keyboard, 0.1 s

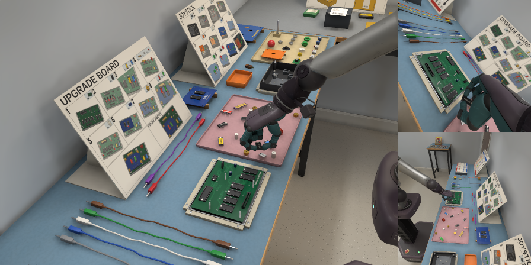R 141 623 803, 0 100 0, -100 0 -4, 5, tips 18 32 107, 19 59 108, 6 45 63, -10 43 56, -22 41 51. Base. Camera 693, -2 57 82, 100 3 0

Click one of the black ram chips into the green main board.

> a6 s10 q4 x5
